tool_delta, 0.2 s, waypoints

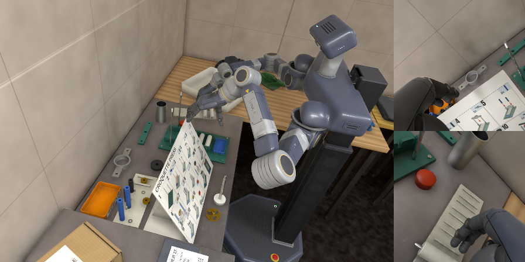R 142 874 1307, 17 99 -1, -98 17 2, 28, tips 15 25 124, 24 68 126, 7 68 126, -10 40 66, -21 39 59. L 96 602 806, 0 100 0, 97 0 -23, 96, tips 15 12 123, 21 -106 124, 4 -106 125, -13 -107 122, -28 -104 102. Base. Camera 1744, 7 63 77, 99 -10 0

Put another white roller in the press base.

R501502512500500500501t499499500i500500500m500500500r500500499l499500500 L500500500500500500500
